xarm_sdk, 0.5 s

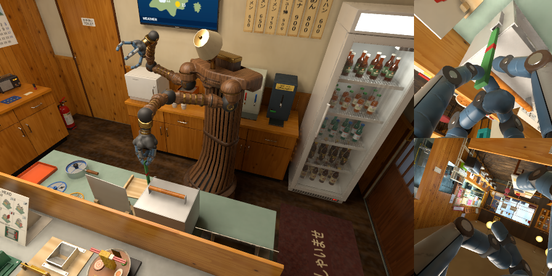R 527 -428 793, 90 0 -43, 16 93 34, 0, tips 0 34 122, 74 0 179, 0 32 179, -75 0 179. L 830 281 434, 23 13 -96, -84 -48 -27, 0, tips 0 32 179, 11 0 180, 0 26 113, -11 0 180. Base. Camera 1226 1192 1319, -56 -58 -60, -73 68 3
right.set_servo_cartesian([526.8, -428.2, 792.7, 141.3, 56.8, 136.4])
right.set_gripper_position(0)
right.move_thumb(0.0, 34.2, 122.3)
right.move_index(74.4, -0.2, 178.9)
right.move_middle(0.2, 32.4, 179.0)
right.move_ring(-75.0, 0.0, 178.9)
left.set_servo_cartesian([830.2, 281.0, 434.3, -164.5, 0.1, -60.1])
left.set_gripper_position(0)
left.move_thumb(0.0, 32.5, 178.7)
left.move_index(10.9, 0.4, 179.8)
left.move_middle(0.0, 25.9, 113.2)
left.move_ring(-11.3, 0.2, 179.8)
base.move(0.0, 0.0, 0.0)

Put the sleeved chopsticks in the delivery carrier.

right.set_servo_cartesian([525.6, -427.6, 793.3, 141.3, 56.8, 136.4])
right.move_thumb(0.0, 33.7, 121.9)
right.move_index(73.8, 0.0, 178.9)
right.move_middle(0.2, 32.7, 178.6)
left.set_servo_cartesian([829.3, 283.5, 424.6, -164.5, 0.1, -60.0])
left.move_thumb(0.0, 32.8, 179.2)
left.move_index(-4.0, 0.3, 170.9)
left.move_middle(0.0, 26.1, 114.0)
left.move_ring(4.5, -0.1, 170.9)
base.move(-0.2, 0.1, 0.0)
